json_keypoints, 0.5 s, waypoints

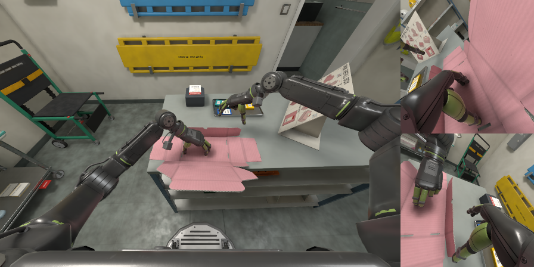R 562 -147 978, 0 1 -100, 52 86 1, 96, tips 15 -12 123, 24 106 124, 7 106 125, -10 40 67, -21 40 61. L 445 20 866, 1 -2 -100, 1 100 -2, 85, tips 16 6 124, 25 -93 126, 7 -95 124, -10 -40 63, -21 -39 57. Base. Head 0 49. Camera 97 0 1393, 66 0 -75, 0 -100 0
{"right": {"points": [561.4, -147.5, 1098.1, 531.5, -196.3, 977.7, 591.6, -97.1, 978.5], "thumb": [15.5, -11.8, 123.2], "index": [24.0, 105.8, 124.1], "middle": [6.5, 106.2, 125.2], "ring": [-10.1, 40.4, 66.8], "little": [-21.3, 39.8, 60.6]}, "left": {"points": [444.4, 21.7, 985.8, 445.6, 72.3, 865.0, 444.6, -32.6, 866.6], "thumb": [16.2, 5.9, 124.2], "index": [24.5, -92.9, 125.5], "middle": [7.4, -95.2, 124.4], "ring": [-9.9, -40.4, 62.9], "little": [-21.4, -39.3, 56.9]}, "base": [0.0, 0.0, 0.000], "head": [0.001, 0.850]}

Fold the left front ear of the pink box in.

{"right": {"points": [575.0, -148.3, 1085.1, 558.0, -188.0, 964.9, 586.9, -105.2, 965.4], "thumb": [15.4, 7.9, 124.6], "index": [23.9, 90.0, 125.5], "middle": [6.5, 90.4, 125.2], "ring": [-10.2, 40.3, 65.7], "little": [-21.4, 39.3, 58.6]}, "left": {"points": [443.7, 22.4, 968.2, 443.7, 67.6, 848.3, 442.8, -22.2, 848.1], "thumb": [15.0, 0.6, 125.2], "index": [23.6, -94.4, 125.7], "middle": [6.6, -95.0, 125.4], "ring": [-10.2, -40.6, 63.3], "little": [-20.8, -39.3, 57.1]}}
